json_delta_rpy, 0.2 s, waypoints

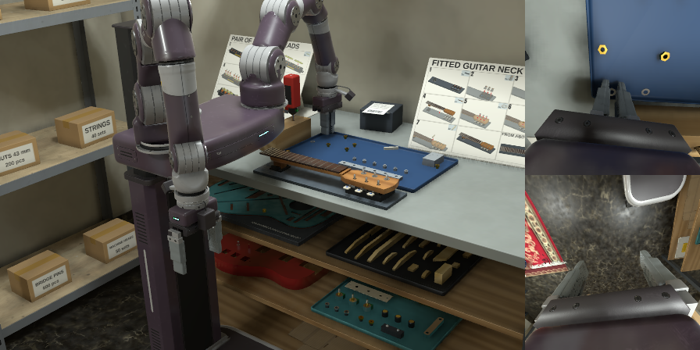R 300 -337 87, 0 0 -100, 0 100 0, 94. L -10 602 32, 0 0 -100, -15 -99 0, 15. Base. Camera 1188 -1164 767, -60 70 -39, 77 63 -5

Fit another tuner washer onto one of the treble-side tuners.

{"right": {"position": {"x": 0.0, "y": 0.1, "z": -0.2}}, "left": {"position": {"x": 0.3, "y": 0.4, "z": 2.3}, "rotation": {"roll": 0.3, "pitch": 0.0, "yaw": 0.5}, "grip": 0.15}}
